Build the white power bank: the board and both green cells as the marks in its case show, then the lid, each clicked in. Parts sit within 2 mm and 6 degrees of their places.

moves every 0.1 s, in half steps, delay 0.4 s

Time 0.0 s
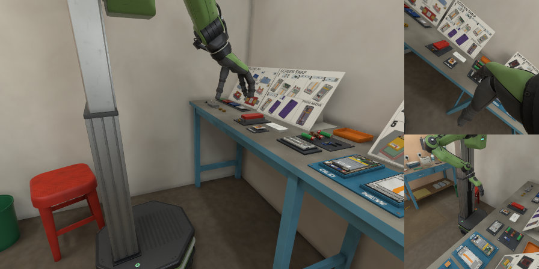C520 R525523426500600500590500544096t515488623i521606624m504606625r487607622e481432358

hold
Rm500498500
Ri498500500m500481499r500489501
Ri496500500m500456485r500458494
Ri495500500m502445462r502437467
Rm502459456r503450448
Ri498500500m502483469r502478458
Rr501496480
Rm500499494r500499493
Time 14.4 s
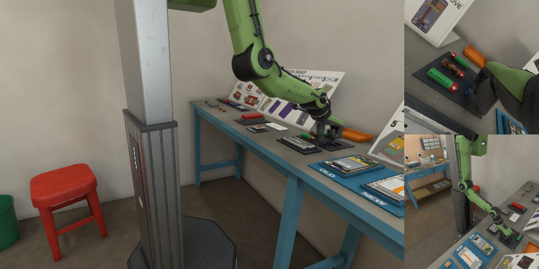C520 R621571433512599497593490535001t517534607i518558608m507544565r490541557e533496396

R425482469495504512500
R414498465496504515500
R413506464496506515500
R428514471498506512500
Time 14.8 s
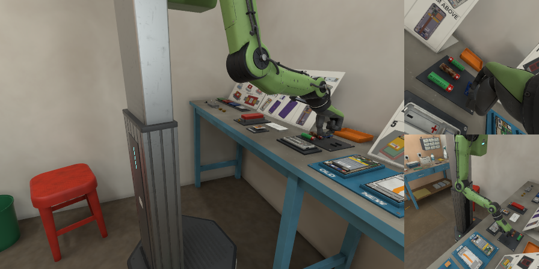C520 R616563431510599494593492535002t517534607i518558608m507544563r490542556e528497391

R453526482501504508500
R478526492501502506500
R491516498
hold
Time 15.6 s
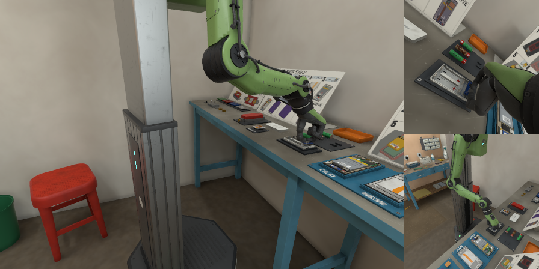C520 R594566422497600491595505531002t518534607i518558608m507545563r490542556e513495380

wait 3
R500506500500498500500
R499510502498494499500
R499512502498492496500
R497512500498492496500
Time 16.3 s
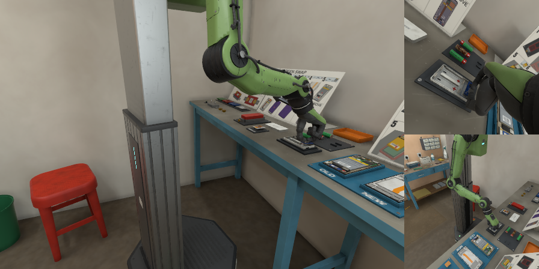C520 R594566422497600491595505531002t518534607i518558608m507545563r490542556e513495380

R497508500
hold
hold
hold
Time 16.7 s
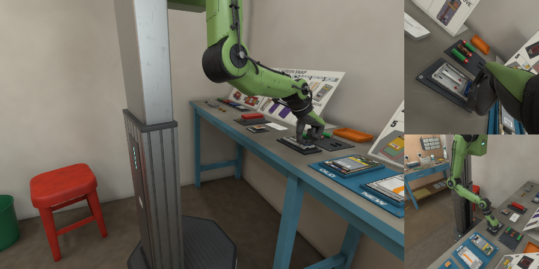C520 R594568422499600490594504534002t518534607i518558608m507545563r490542556e512496381

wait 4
R500502500
R500506500
hold
R500504503
R502502501
R502502501
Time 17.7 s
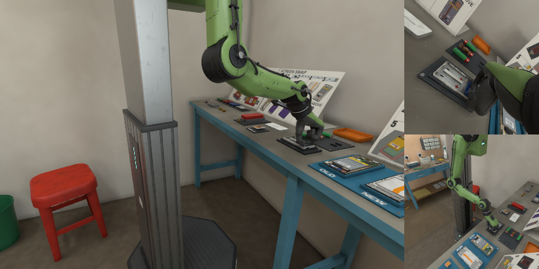C520 R594569422500600490593504536002t518534607i518558608m507545563r490542556e512496381

R502502501501502498500
R500502500503502497500
R500500500503500497500
R500500500503500497500
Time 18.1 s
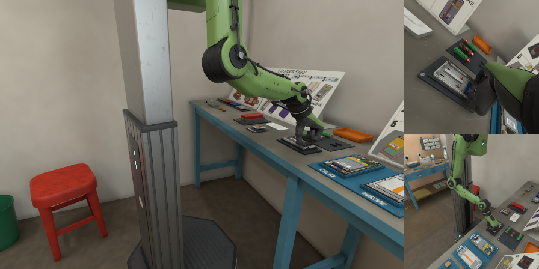C520 R594570422500600490593504536002t518534607i518558608m507545563r490542556e512496381

R499500502
hold
R500500503
hold
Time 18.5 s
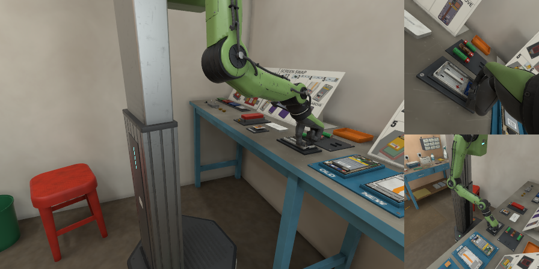C520 R594570422501600492594502535002t518534607i518558608m507545563r490542556e512496381

hold
Rt500508496i501493497
Rt500503499i500498499
Rt500499500i500501500
Rt500498500i500502500
hold
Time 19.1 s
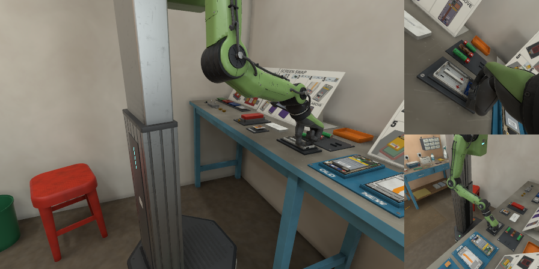C520 R594570422502600493594501535002t518534607i518558608m507545563r490542556e512496381

Ri499502500m500500501r500500501
Rm500499504r500499504
Ri500501500
hold
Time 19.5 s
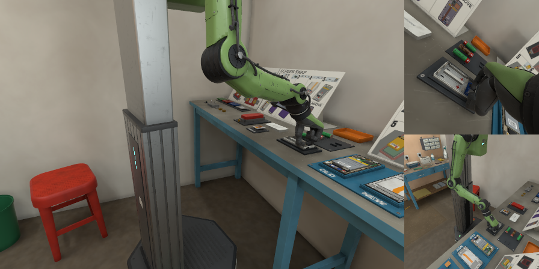C520 R594570422502600493594501535003t517534607i518559608m507545563r490542556e512496381

R497492500499500502500
R497486500497502503500
R494488501495506509500m500500503r500499502
R490496499496510515500t500501500m500500505r500499504
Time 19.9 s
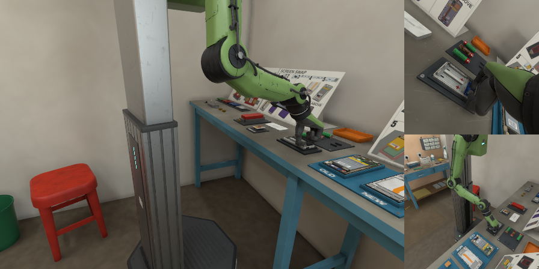C520 R594570422502600493594501535004t517533607i518561608m507544566r490542559e512496381

R490498499494512516500m500500505r500499504
R490500499494510516500m500500502r500500504
R494500501497506510500m500500502
hold
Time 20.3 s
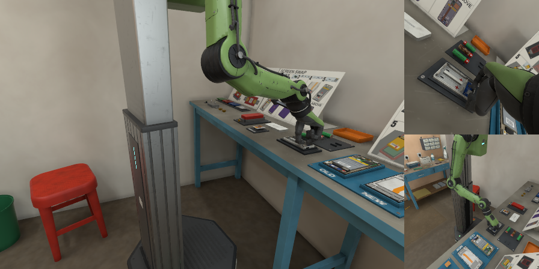C520 R593568422498600491594505533005t517532607i518561608m507543568r490541560e512496381

R498500499499500502500m500500502
hold
hold
R502506501
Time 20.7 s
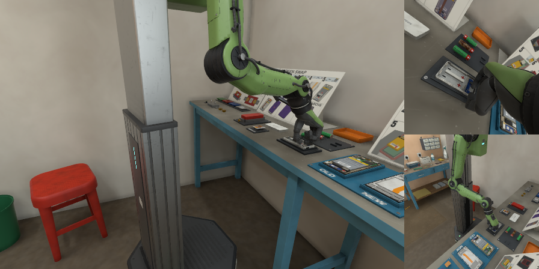C520 R591568422488599488595515527004t517533607i518561608m507543572r490540565e514496383

R500512500
R500512500
R498512499
R496514499500500500500
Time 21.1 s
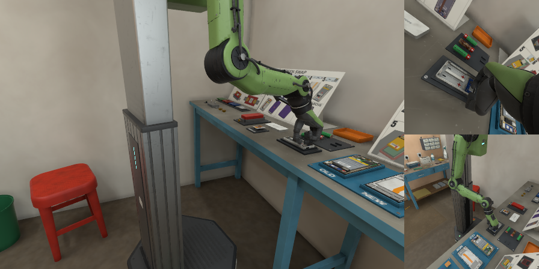C520 R591568422487598488595516526004t517533607i518561608m507543574r490541566e514496383

R496516499
R494518498
R493520496i499503504
hold
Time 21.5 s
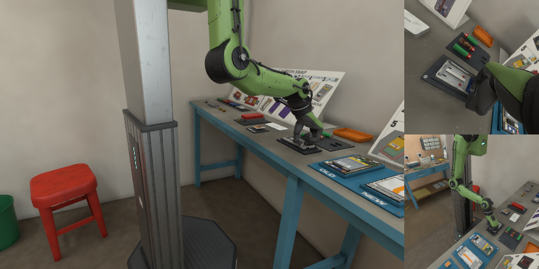C520 R591570422487598488595515527003t517533607i518560607m507543574r490541566e514496384

Ri499504505
Ri498505506
hold
R493516496i498506507
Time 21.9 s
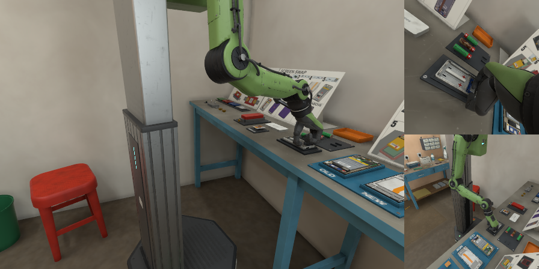C520 R591571422489599489595514527003t517533607i519559605m507543574r490541566e514496384

R494504498i498507507
R494490498497500503500i498507507
R497474497500500497500i498507506
R501458498506498489500i499505503
R500452500507498485500i500498498
R496458499507498488500i501495496
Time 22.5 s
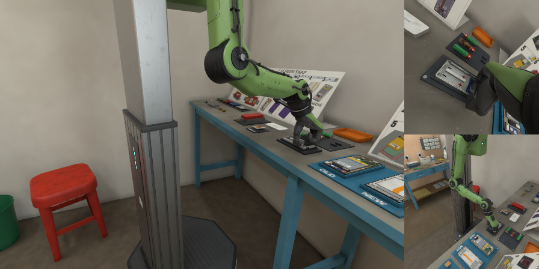C520 R591570422489599489595514527003t517533607i518560607m507543574r490541566e514496384

R498476499505498491500i501495496
R502492501
hold
hold
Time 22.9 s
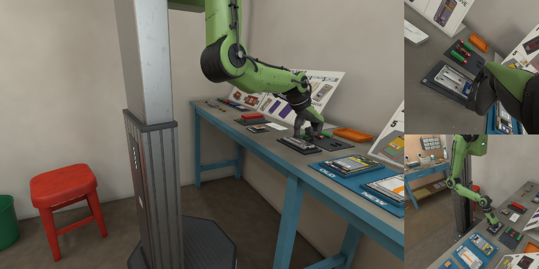C520 R591563422494600492596508528006t517533607i517566612m507543574r490541566e511495379

hold
Rt501496504i499504505m499500504
Rt500485514i499517515m498505523
Rt501468517i500532516m498527543
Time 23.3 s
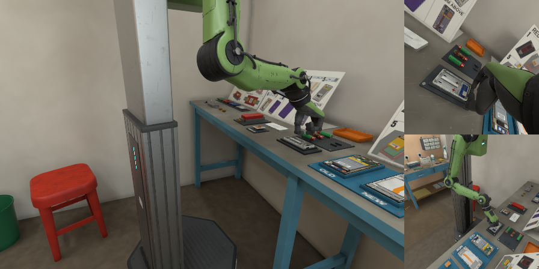C520 R591560422498600494596503529004t517533607i518561608m507543574r490541566e509494377

Rt499464512i505535509m500552544
Rt498473504i503523501m502552527
Rt497484498i503512498m501537507
Rt498493498i503505499m501518500
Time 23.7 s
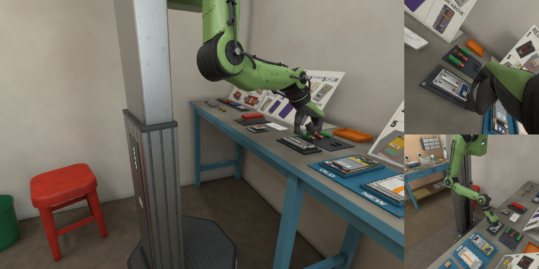C520 R591560422498600494596503529012t518528612i517567616m505543582r490541566e509494377

hold
hold
hold
hold
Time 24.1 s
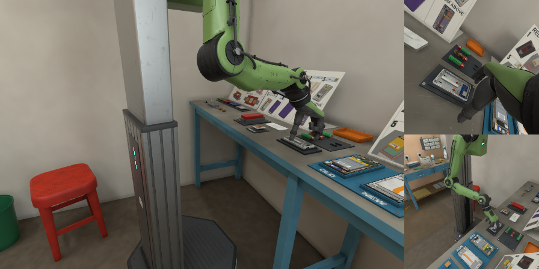C520 R591560422498600494596503529095t516491624i521603625m506598626r490541566e509494377

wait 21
Rt500502501i500498501m500499500
R508500506t500514502i500488502m500491500
R518500515t500516501i500486501m500488500
R529500524t500513501m500489500
R538500532503500500500m500489500
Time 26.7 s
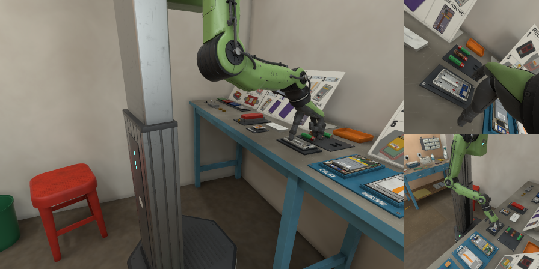C520 R591560422498600494596503529096t515488623i523606624m506606626r490541566e509494377

R545500537i500493499m500488500
R548500540t500501498i500489500m500488500
R549498541503500500500t500506499i500488500m500488500
R549498541t500509500i500489500m500488500
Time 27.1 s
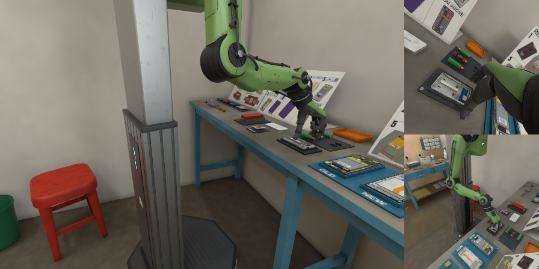C520 R595560425498600494596503529076t515502626i523591626m506595625r490541566e512495380

R548500540501498498500t500510500i500488500m500487500
R548500540501498498500t500510500i500488500m500488500
R549500541501498498500t500510500i500494500m500494500
R549498541501498498500t500511500i500495500m500496500
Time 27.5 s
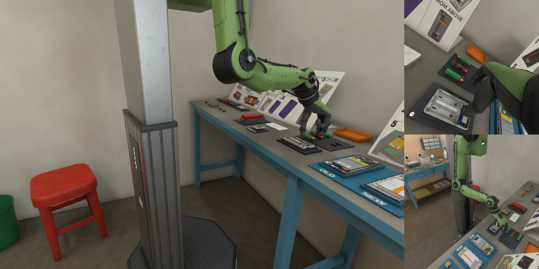C520 R604560433498600496596503529059t515507625i523581626m506580626r490541566e520497389

R549498541501498498500t500504500i500499500
R549500541501496498500t501508498i500493499m500495498r500500499
R546500541t500504500i500498500m500500499r500499500
R545500540501498498500t501508498i500496499m500497499
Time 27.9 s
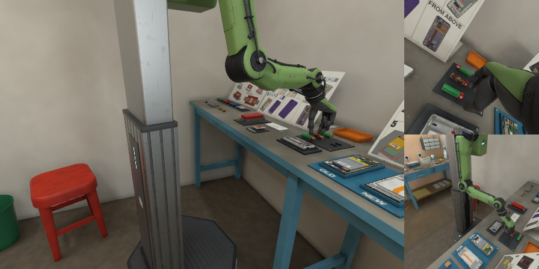C520 R614560442499600497595502530033t515519625i523568626m506566626r490541566e530497399

R538504532501498498500t501515496i499494498m500495498r500500497
R531508526501498498500t499500500i500502500m500502501r500500501
R518510515t499495502r500500501
R509510508r500500502
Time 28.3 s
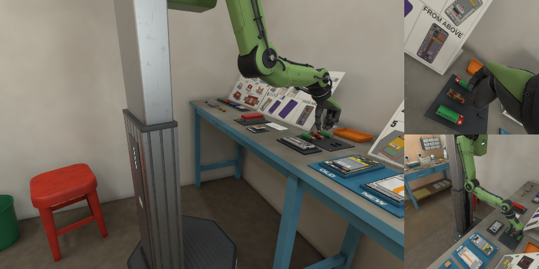C520 R625560451499600498595501532020t515528624i523563625m506562624r490540565e540495408

Rt500497501
hold
R500500500
hold
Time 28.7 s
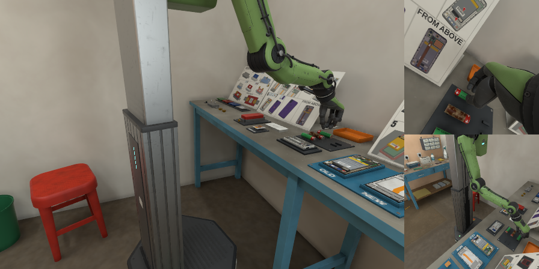C520 R631561457500600499594500534016t515532623i523563625m506563625r490540566e547492414

hold
R500506500
R500514500500500500500
R500516500
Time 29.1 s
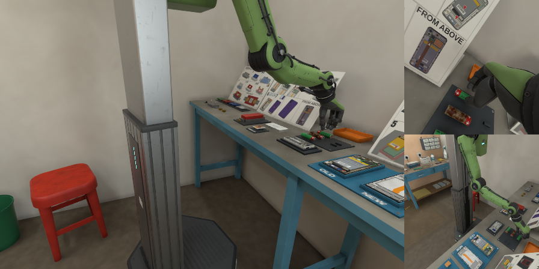C520 R632562457500600499594500534020t515529624i523565625m506565625r490540566e548492415

R502516501
R500516500
R500516500
R500514500
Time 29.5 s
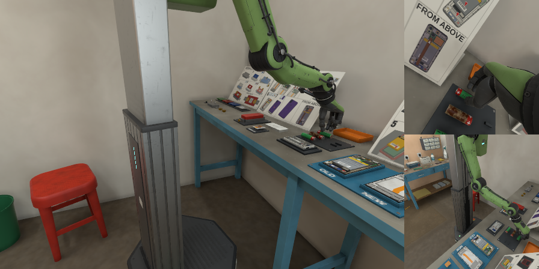C520 R632564457500600500594500534020t515529624i523565625m506565625r490540566e548491415

R500512500
hold
R500502500
hold
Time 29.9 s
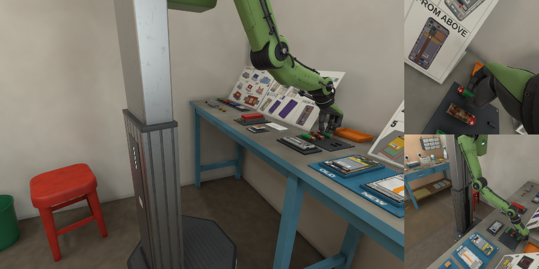C520 R632567457500600500594500534020t515529624i523565625m506565625r490540566e550490416

hold
Rt500506500i500496500m500495500
hold
Ri500496500m500494500
Rt500500499m500499499
Rt501506498m500497498r500500499
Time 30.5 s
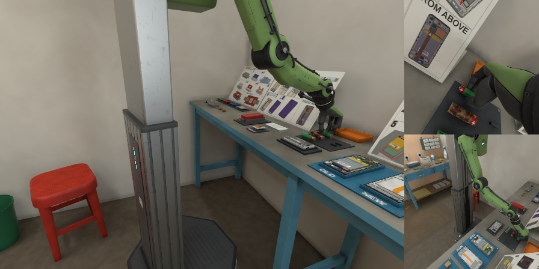C520 R632569457500600500594500534020t515529624i523564625m506565625r490540566e550490417

Rt501510497i500497499m500496498r500500497
hold
Rr500500497
Rr500500497
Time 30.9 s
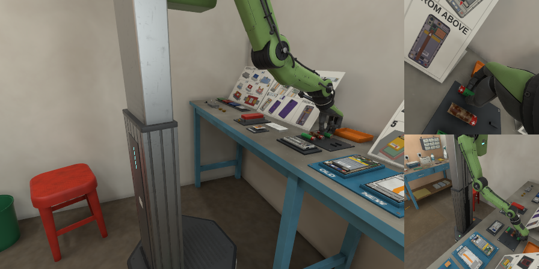C520 R632569457500600500594500534015t515531625i524561626m506561626r490540566e550490417

Ri499497499
Rr500500497
R500496500
R500488500
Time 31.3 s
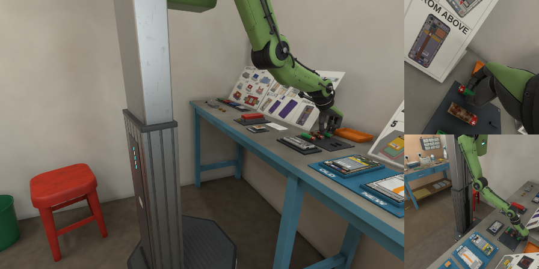C520 R632569457500600500594500534014t515533624i524561625m507561625r490540562e550490417

R500478500t501508498r500501499
R499466502498498499500
R492462501487486503500
R480468496470464508500t500508498r500501499
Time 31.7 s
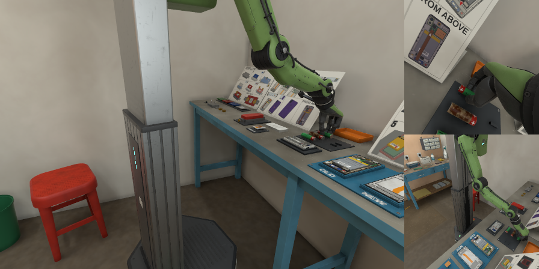C520 R632568457500600500594500534013t515533624i523561625m507561626r490540559e550490417

R473480495457446514500
R468492494455438517500
R468500494458434517500
R468502492462432518500
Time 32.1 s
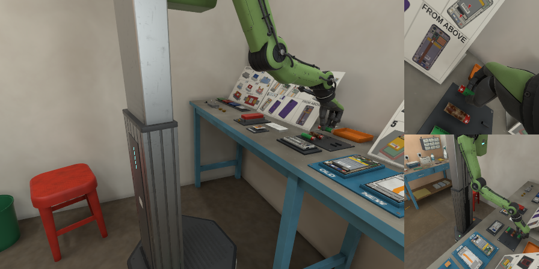C520 R631562456499600493591504540013t515533624i523561625m507561626r490541558e548491415

R466502490465432520500
R465502489466430522500
R465502489471428523500
R465500489475428524500
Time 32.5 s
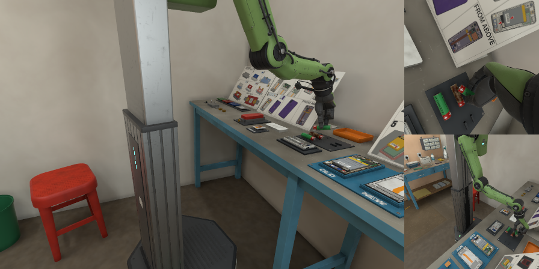C520 R624560453499592461563530571013t515533624i523561625m507561626r490542558e549490419

R463500488478428523500
R465500486481428526500
R466502485483428527500
R467500483487428528500
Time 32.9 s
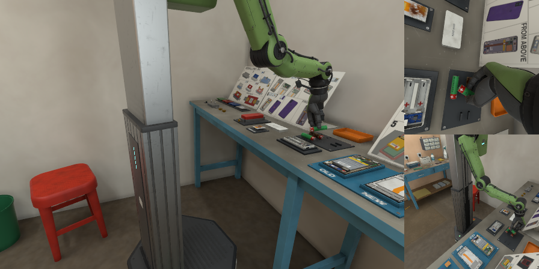C520 R618560450511582444516555582013t515533624i523561625m507561626r490542558e550489422

R466500482491428529500
R466498482493428530500
R466498482496428533500
R468498482499428536500
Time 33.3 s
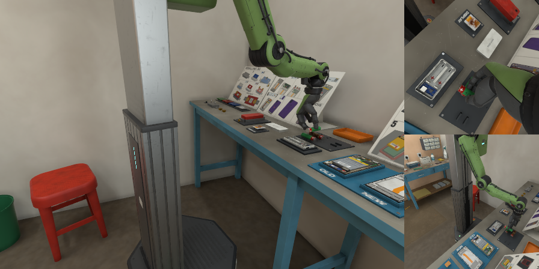C520 R611560447527578443464563569013t515533624i523561625m507561626r490542558e550489424

R470498480501430537500
R471498479505430538500
R471498479506432539500
R473500480509434542500
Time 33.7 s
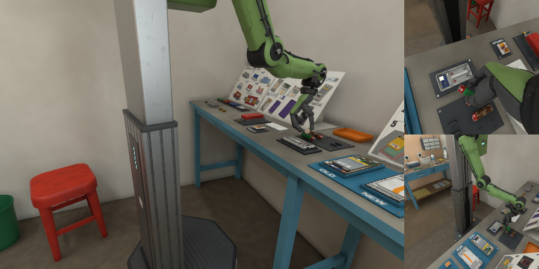C520 R604560444536583457422552535013t515533624i523561625m507561626r490542558e548489425

R477506484511444537500
R482516487510458529500
R489516491506474518500
hold
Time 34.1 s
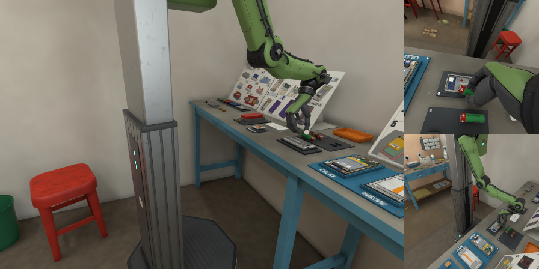C520 R597560440528593477404527491013t515533624i523561625m507561626r490542558e548490424

hold
R500500500
hold
R500500500500500500500
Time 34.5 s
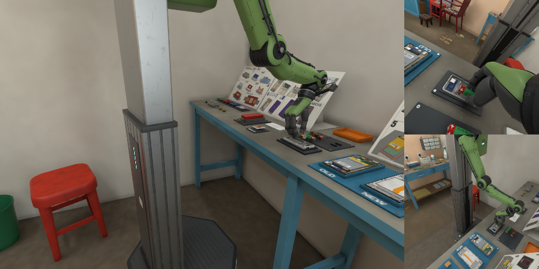C520 R593563438515598489406510466013t515533624i523561625m507561626r490542558e550489424

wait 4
R501502498502498501500
R501506498502496501500
R501508498502496501500
R500508500
R500506500
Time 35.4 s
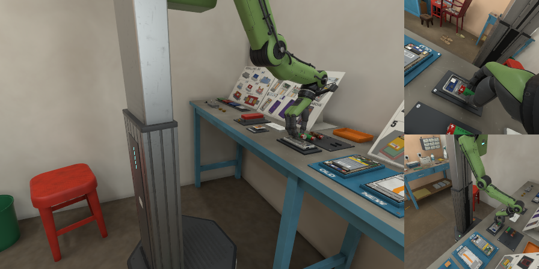C520 R593563438515598489407510466013t515533624i523561625m507561626r490542558e551488424

R500506500
hold
hold
Rt500505499m499497499
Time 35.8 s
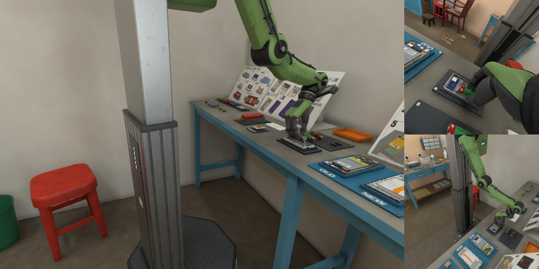C520 R594565438514598490407510464013t515533624i523561625m507561626r490542558e551488424

Rt500502500i500499500m500499500
Rt500499500i500501500m500501500
Rt500498500i500503500m500503500
Rm500503500
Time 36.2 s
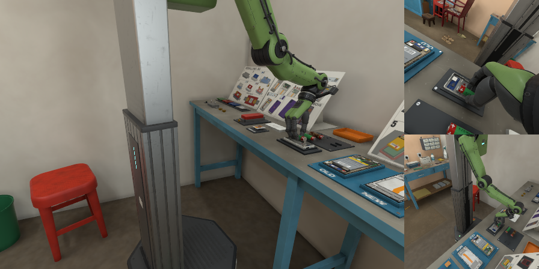C520 R594565438514598490407510464013t515533624i523561625m507561625r490542558e552488424

hold
hold
hold
Ri500499500
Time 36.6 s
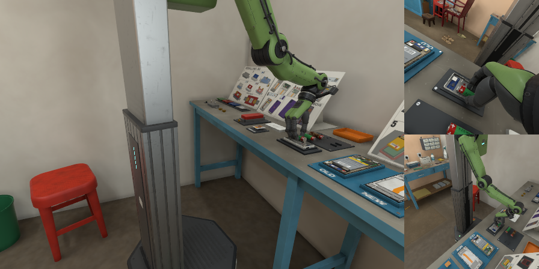C520 R594565438514598490407510464017t515530625i523563625m506562625r490542558e552488424

R500496500m501502501
R500490500
R500488500m500501500r500499502
R500486500m499499500r500499505
R499488494r500499506
R499490492498502499500m500499500r500499505
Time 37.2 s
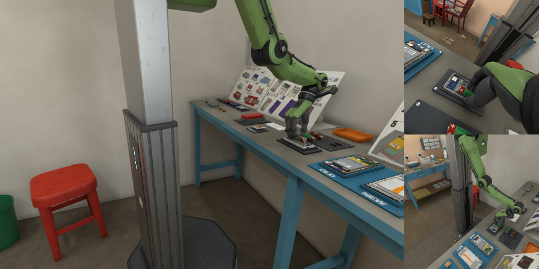C520 R594565438514598490407510464019t515530625i523563625m507564626r490542558e552488424

R499494492r500500504
Rr500500502
R500500500
hold
